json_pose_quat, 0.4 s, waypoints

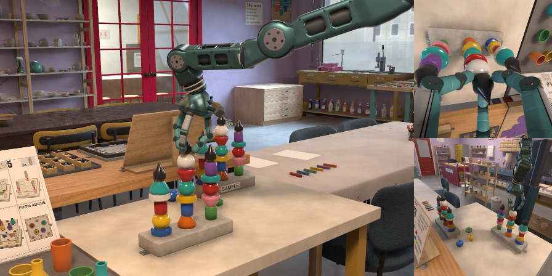R 498 395 273, 5 26 -96, 20 94 26, 34, tips 0 -26 152, 21 12 152, -22 13 153. Base. Camera -710 929 549, 88 -44 -19, -45 -90 -1
{"arm": {"position": [0.498, 0.395, 0.273], "rotation": [0.011, 0.102, 0.986, 0.133], "gripper": 0.034, "thumb": [0.000, -0.026, 0.152], "index": [0.021, 0.012, 0.152], "middle": [-0.022, 0.013, 0.153]}, "base": [0.000, 0.000, 0.000]}

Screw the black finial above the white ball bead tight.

{"arm": {"position": [0.498, 0.396, 0.272], "rotation": [-0.042, -0.317, 0.939, 0.127], "gripper": 0.040, "thumb": [0.000, -0.028, 0.152], "index": [0.024, 0.014, 0.152], "middle": [-0.025, 0.014, 0.152]}}
